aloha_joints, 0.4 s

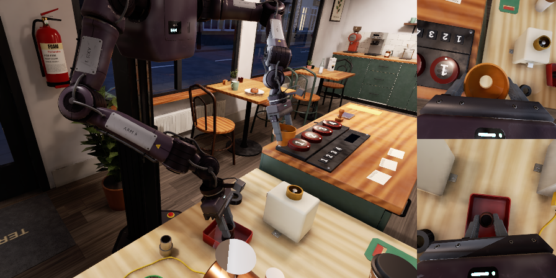R joints 1 32 -26 83 -23 -43 -131, 488 -249 47, 42 4 -91, 9 -100 0, 30. L joints 90 36 -120 101 -45 -24 139, 525 129 219, 38 -8 -92, -19 -98 0, 84. Torso joints 937. Base. Camera 680 -749 595, -43 79 -44, 86 50 5
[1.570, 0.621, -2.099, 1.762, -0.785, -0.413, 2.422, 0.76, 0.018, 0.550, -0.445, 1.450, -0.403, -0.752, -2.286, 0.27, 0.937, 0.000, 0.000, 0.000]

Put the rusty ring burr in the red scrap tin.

[1.570, 0.620, -2.099, 1.760, -0.785, -0.412, 2.422, 0.71, 0.020, 0.549, -0.448, 1.446, -0.401, -0.750, -2.287, 0.44, 0.937, 0.000, 0.000, 0.000]
